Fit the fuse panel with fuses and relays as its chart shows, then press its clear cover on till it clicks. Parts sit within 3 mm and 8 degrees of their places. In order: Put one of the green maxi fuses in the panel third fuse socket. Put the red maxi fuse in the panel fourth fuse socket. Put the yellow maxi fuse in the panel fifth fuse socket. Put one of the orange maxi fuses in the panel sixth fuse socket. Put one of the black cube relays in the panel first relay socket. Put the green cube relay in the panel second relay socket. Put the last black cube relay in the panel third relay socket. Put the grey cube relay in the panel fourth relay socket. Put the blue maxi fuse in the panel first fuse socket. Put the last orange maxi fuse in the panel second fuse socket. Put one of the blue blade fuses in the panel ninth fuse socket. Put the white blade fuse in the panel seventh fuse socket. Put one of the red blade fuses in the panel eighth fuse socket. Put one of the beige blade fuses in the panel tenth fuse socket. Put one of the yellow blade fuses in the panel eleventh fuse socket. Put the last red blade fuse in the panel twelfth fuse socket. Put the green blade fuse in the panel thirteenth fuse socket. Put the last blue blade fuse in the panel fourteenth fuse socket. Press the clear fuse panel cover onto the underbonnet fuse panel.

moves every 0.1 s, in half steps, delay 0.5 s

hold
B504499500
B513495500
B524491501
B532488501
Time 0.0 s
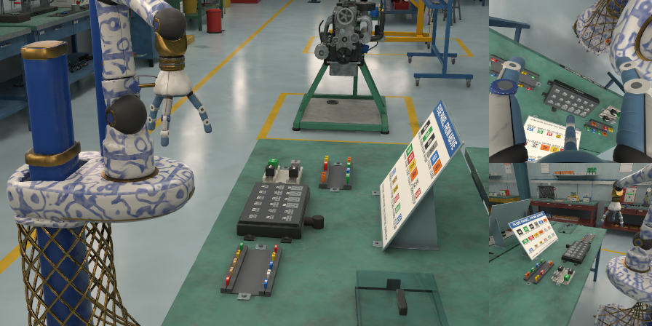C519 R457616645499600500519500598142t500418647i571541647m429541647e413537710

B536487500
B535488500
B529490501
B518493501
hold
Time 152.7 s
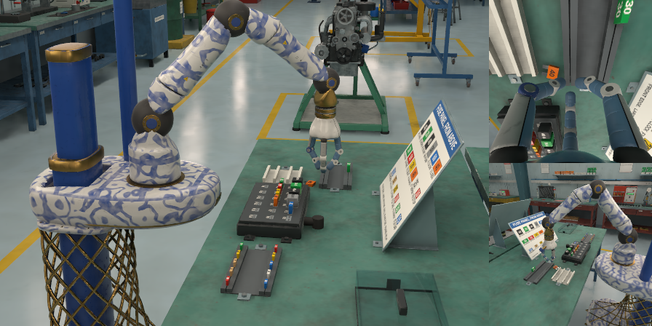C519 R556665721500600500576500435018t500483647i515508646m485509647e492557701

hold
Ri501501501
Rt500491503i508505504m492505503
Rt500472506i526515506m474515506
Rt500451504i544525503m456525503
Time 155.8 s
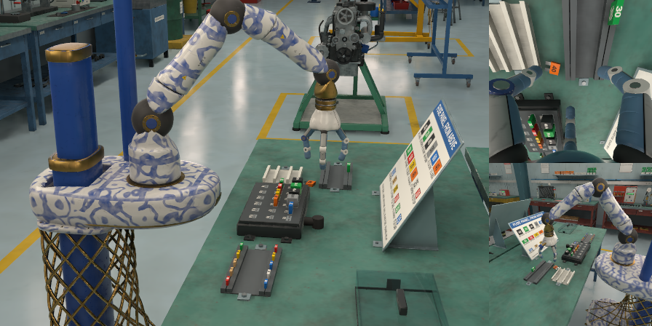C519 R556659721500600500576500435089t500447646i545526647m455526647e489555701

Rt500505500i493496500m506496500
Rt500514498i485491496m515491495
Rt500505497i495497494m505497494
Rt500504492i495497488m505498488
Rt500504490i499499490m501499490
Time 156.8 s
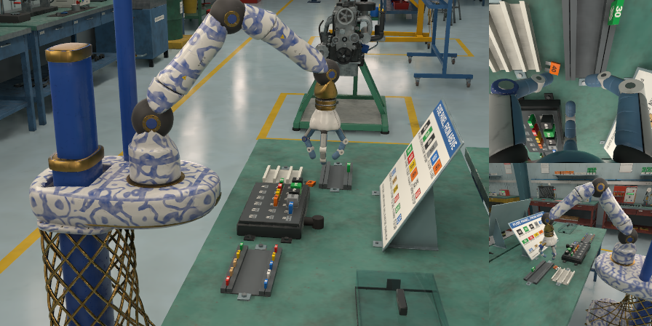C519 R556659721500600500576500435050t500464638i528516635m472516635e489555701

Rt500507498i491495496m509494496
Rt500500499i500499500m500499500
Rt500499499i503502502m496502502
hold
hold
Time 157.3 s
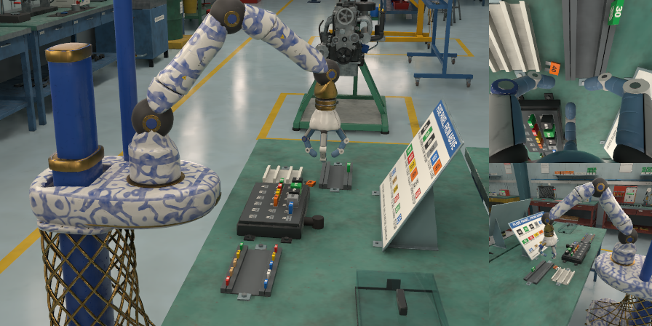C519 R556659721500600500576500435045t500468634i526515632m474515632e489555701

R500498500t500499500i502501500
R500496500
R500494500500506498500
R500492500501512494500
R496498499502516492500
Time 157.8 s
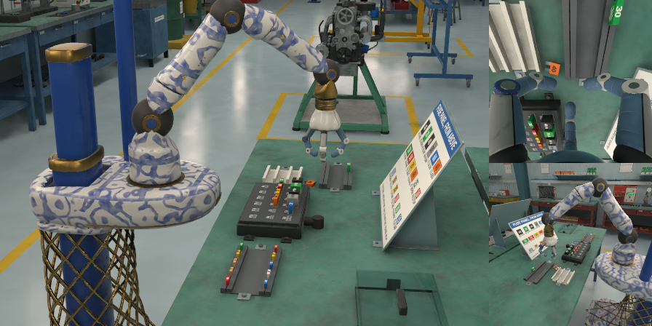C519 R556659721500600500576500435045t500469632i526515633m473515633e489555701

R490504500502518490500
R487508501503520488500
R489508502503520488500
R491510502502522490500
R492512500502522490500
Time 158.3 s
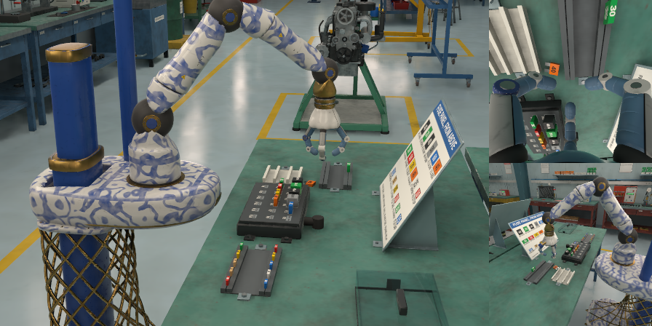C519 R556658721503600501571498430047t500468632i527516632m473515633e487553701

R491510502500520490500
R490510500500520490500
R491512502500520490500
R494512501499522487500
R496512501499522487500
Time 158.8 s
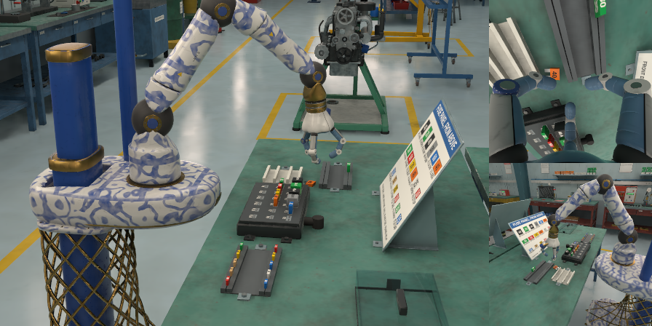C519 R554661721514599501556493417047t500468632i527516632m473515633e483550703

R496514501498520489500
R496514501498520489500
R496514501496522489500
R498514502496522489500
R498514502496520489500
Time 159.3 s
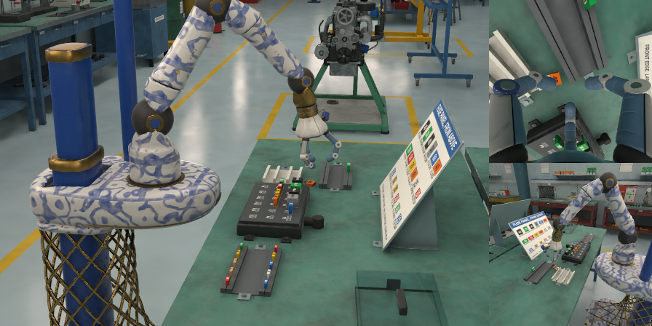C519 R552664722524597497538488408047t500468632i527516632m473515633e479549707

R498512502496520491500e495508534
R498512502496520491500
R500512500495516493500
R500508502497512493500
R500506500497510495500
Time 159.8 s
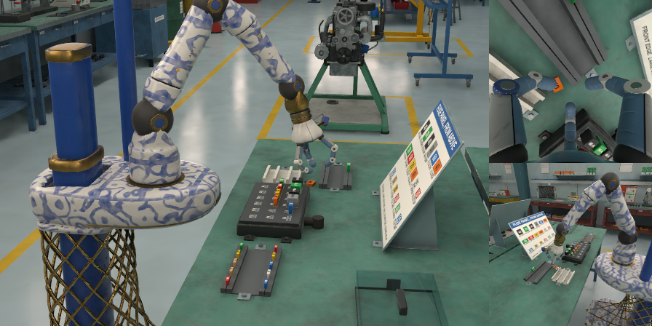C519 R551668722532594490518484403047t500468632i527516632m473515633e477549716

hold
R500504500498502498500
R500504500
R500504500500500500500
hold
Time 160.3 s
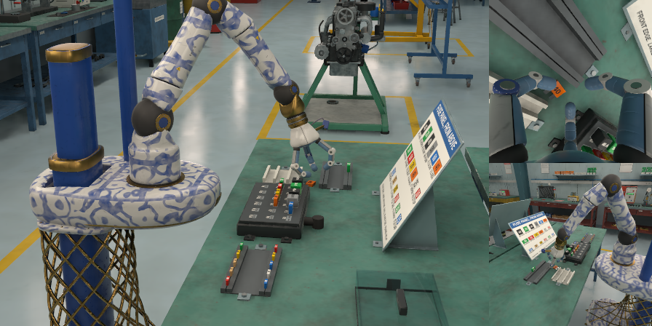C519 R551670722536592483503480402047t500468632i527516632m473515633e476552724

hold
hold
hold
R498514502
R496528501
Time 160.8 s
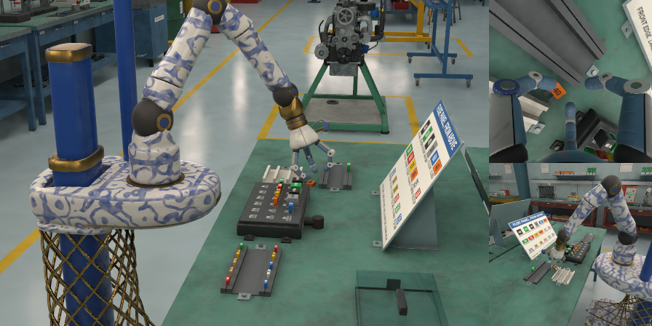C519 R551671722536591482502480402047t500468632i527516632m473515633e476553725

R496532501
R498524500
R500516500
R500508500
hold
hold
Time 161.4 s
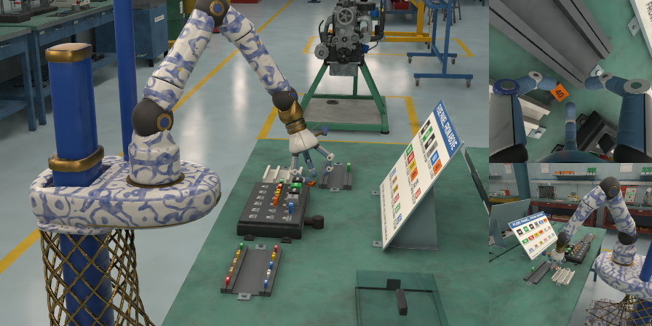C519 R551676722536591482502480402047t500468632i527516632m473515633e478555728

hold
R500500500
R500502500
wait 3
R500502500m499501500
hold
hold
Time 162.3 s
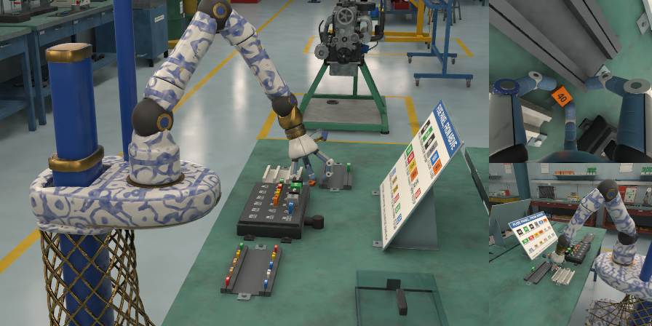C519 R551678722536591482502480402047t500469632i527516632m473516632e479556730

Rm498500500
Rm498500501
R500502500t500499501
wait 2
Rt500504501i496498500m503498501
Rt500509500
Ri496498500m504497500
Ri496497500m504497500
Ri496497500m504497500
Rt500497500m499500500
Rt500499499i499499499m501499499
Rt500502498i496498498m504497497
Rt500505498i493496496m508495496
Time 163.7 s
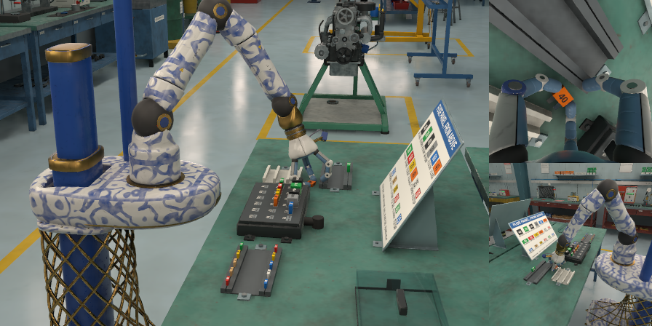C519 R551679722536591482502480402035t500477632i523514632m477514632e480556730

Rt500505498
Ri496497499
Rt500504498i502501502m502495498
Rm502494498
Rt500505498i502501502m503493497
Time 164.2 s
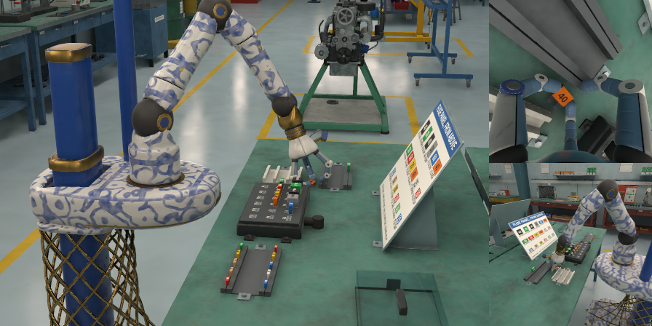C519 R551679722536591482502480402032t500476632i520512631m480513632e480556730

Ri500500502m504492497
R500500498t500505497i499500501m505492496
R500496498
R500490500i500500501m505492496
R500484500t500504498i500500499m503494498
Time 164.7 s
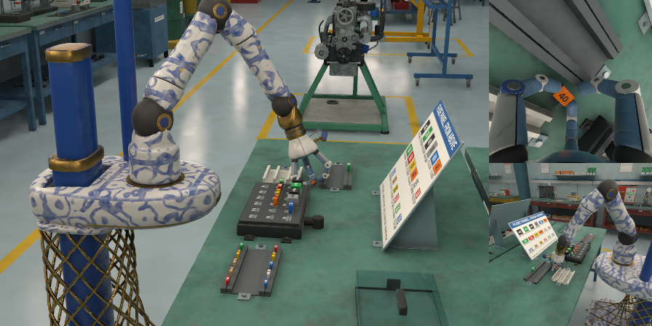C519 R551679722536591482502480402029t500477632i518510630m480514632e479556730

R500480500t500502499i502501500m501496499
R500478500
R500482500
hold
hold
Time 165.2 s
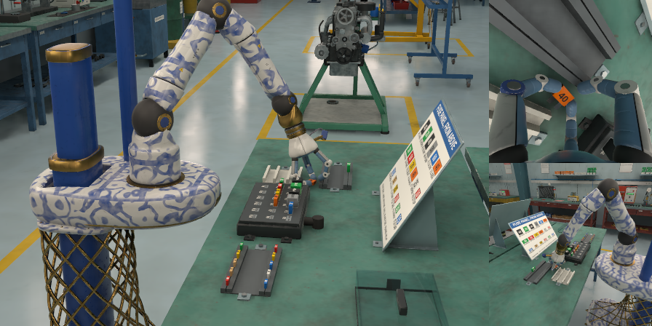C519 R551677722536591482502480402029t500476632i517510631m480513632e478555729

hold
R500500508500490500500
R498502516500480500500
R498506520500474500500
R495508521500472500500
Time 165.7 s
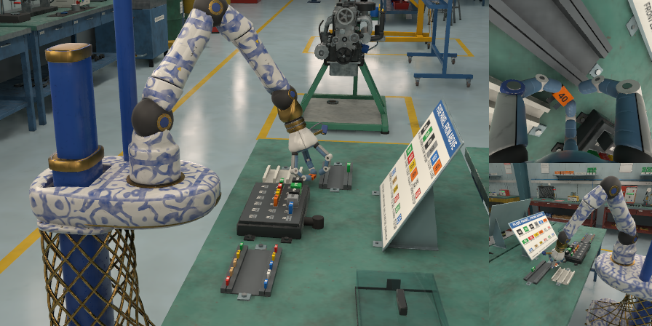C519 R551673722536591482502480402031t500476632i519511631m479513632e477553727

R496510520500472500500
R496512520500476500500
R498510510502486500500
R499506504
R500502500
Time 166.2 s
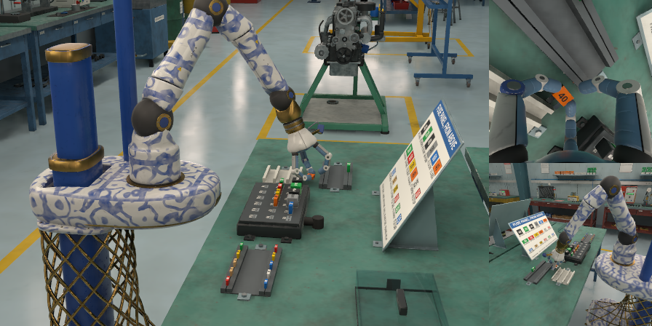C519 R550675726539591488519479404031t500476632i519511631m479513632e477553726

hold
hold
hold
hold
R498500500
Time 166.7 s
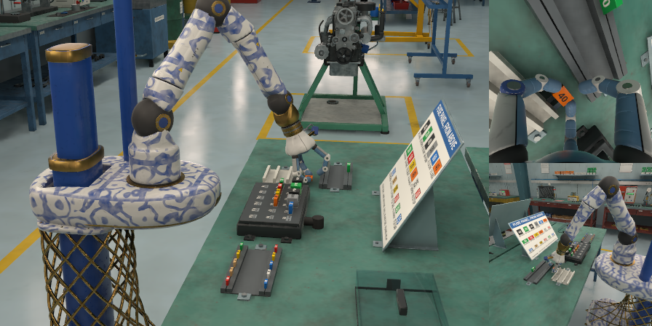C519 R550677729540591493530480407031t500476632i519511631m479513632e478553725

hold
hold
hold
hold
R498500502
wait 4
R498498500
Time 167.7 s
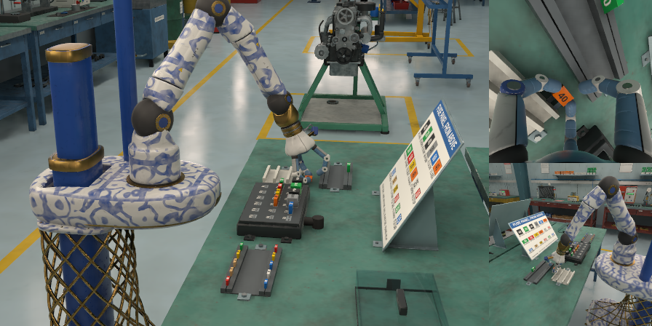C519 R550677729540592493530480407031t500476632i519511631m479513632e478553725

hold
R498500500
hold
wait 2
R498494500
R496490501
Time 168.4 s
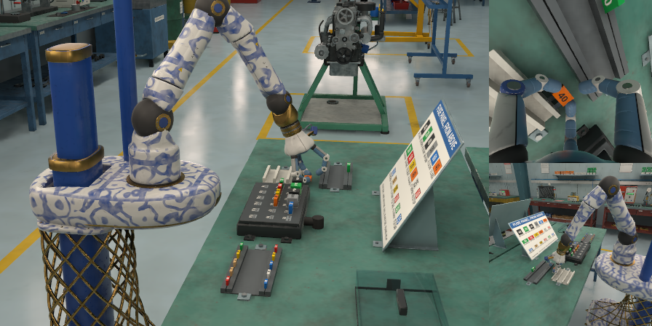C519 R549677729540591493530480407031t500476632i519511631m479513632e478553725

R496490501
R496490501
R496492501499500504500
R496492501501500506500
R498494500502500511500
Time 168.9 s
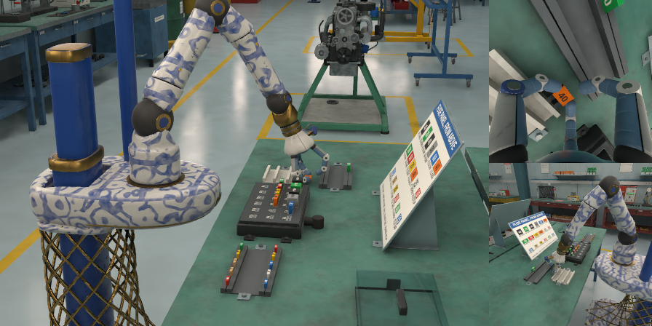C519 R549676729540591493530480407031t500476632i519511631m479513632e477553725

R496494499503500515500
R496494501504500517500
R494494501504500517500
R496496501504500517500
R494498501504500519500e522506466
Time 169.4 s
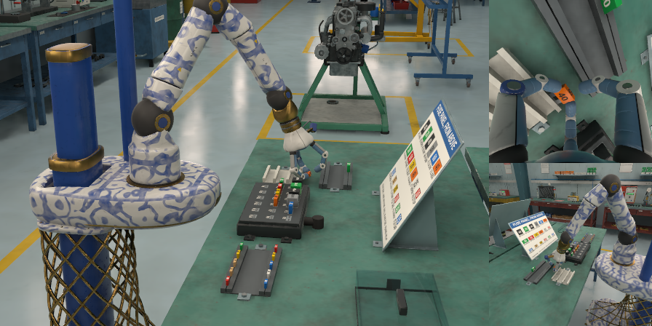C519 R548674729536593493530482407031t500476632i519511631m479513632e478551721

R494498501504500519500
R494498501504500519500
R494500501504500519500
R496500501504500519500
R496502501504500517500
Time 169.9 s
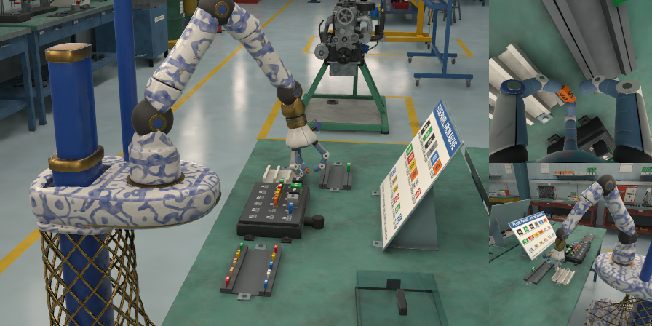C519 R546673730520598496533489406031t500476632i519511631m479513632e483552711

R496502501503500513500
R494500501502500509500
hold
R498500500t500503499i499499500m503496498
hold
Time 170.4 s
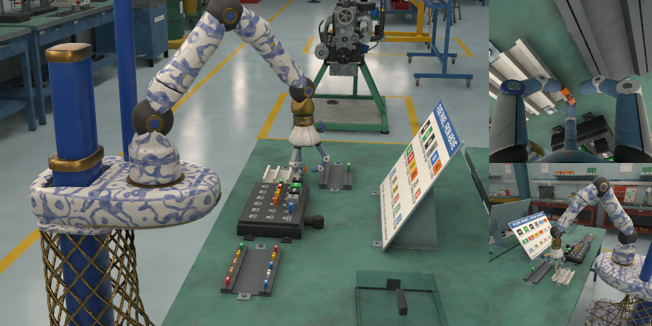C519 R544673730503600499534498406031t500476632i519511631m479513632e488554707

hold
hold
R502496500
R506492499500500498500
R515488497499498494500
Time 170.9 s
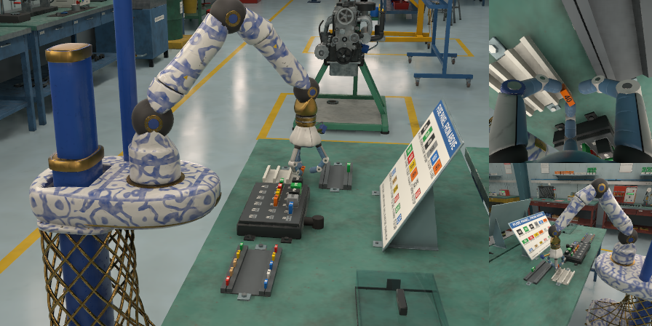C519 R543673730500600500534500406030t500477632i518511631m479512632e489555706

R524486495500498490500
R534488493499496485500
R541490491500494484500
R543492491500494482500
R541496489500496482500
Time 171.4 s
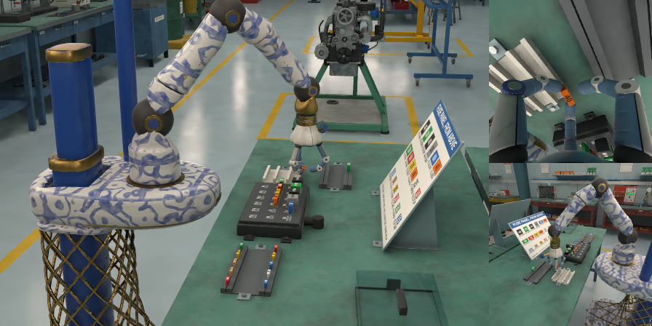C519 R545672730502600500534500406029t500477632i518510630m479512632e488555706

R533500491500496484500m504496498
R522504495499496485500m504497498
R511506498
R504504499
R502504498
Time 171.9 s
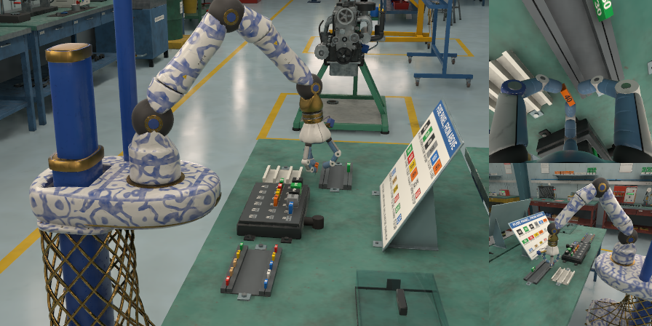C519 R555670728516599501538494408029t500477632i518510630m479512632e488554706

hold
hold
hold
hold
R500502500
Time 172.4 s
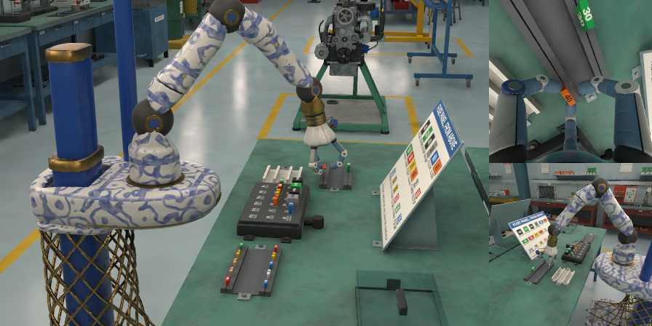C519 R559671727522597501539492408029t500477632i518510630m479513632e489555706

hold
R502502500
hold
R500500500
hold
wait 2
